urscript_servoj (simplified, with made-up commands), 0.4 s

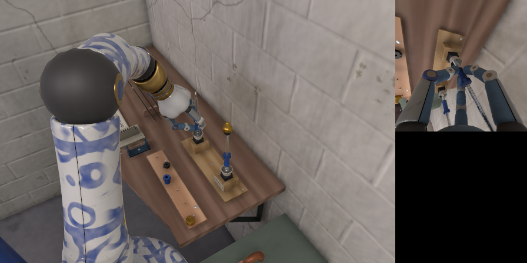R joints -35 17 15 107 -40 54 93, 451 263 101, 44 -19 -88, 83 -30 47, 12, tips 0 -13 147, 11 7 147, -14 8 147. Torso joints 269. Camera 87 -256 699, 41 58 -70, 78 -62 -5
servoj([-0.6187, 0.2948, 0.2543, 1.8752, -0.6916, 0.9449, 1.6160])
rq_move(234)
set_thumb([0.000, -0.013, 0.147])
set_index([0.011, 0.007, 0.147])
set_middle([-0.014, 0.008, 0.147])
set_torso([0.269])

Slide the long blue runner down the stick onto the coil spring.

servoj([-0.6187, 0.2923, 0.2530, 1.8781, -0.6943, 0.9416, 1.6186])
rq_move(224)
set_thumb([0.000, -0.015, 0.146])
set_index([0.014, 0.008, 0.147])
set_middle([-0.016, 0.010, 0.148])
